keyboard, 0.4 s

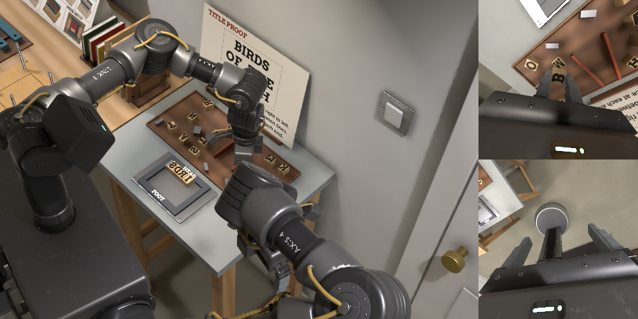R 55 1088 613, 0 100 0, 51 0 -86, 110. L 33 1430 1093, 0 100 1, 8 -1 100, 25. Camera 2347, 1 79 62, 100 -1 0

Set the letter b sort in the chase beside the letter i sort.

L> a100 f1 s25 e32 x25
